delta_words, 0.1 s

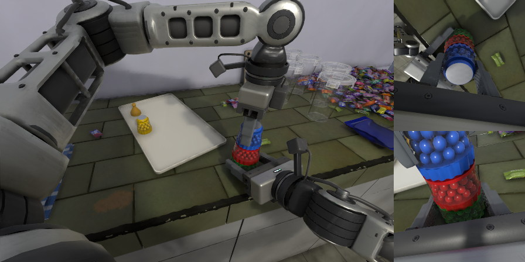R 116 330 310, -41 32 85, 90 0 43, 68. L 117 241 307, 0 100 0, 51 0 86, 50. Base. Head 34 38. Camera 356, 0 61 79, 100 0 0

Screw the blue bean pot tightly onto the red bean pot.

R right 0 tipaway 0 close 5 L near 1 cw 24 close 5 E499500
